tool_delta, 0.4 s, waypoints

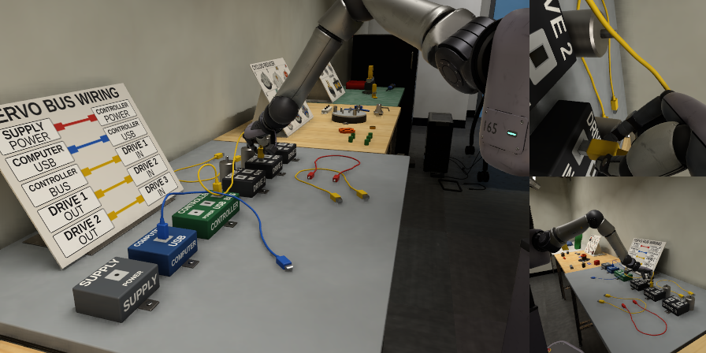R -16 316 1188, 19 80 57, -89 -11 44, 5, tips 8 26 105, 13 48 106, 5 38 52, -8 36 47. Base. Camera 1209, 0 31 95, 100 0 0

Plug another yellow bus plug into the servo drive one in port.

R501498502501500501495t506519493i504480492m500500500r500499501 B500500500
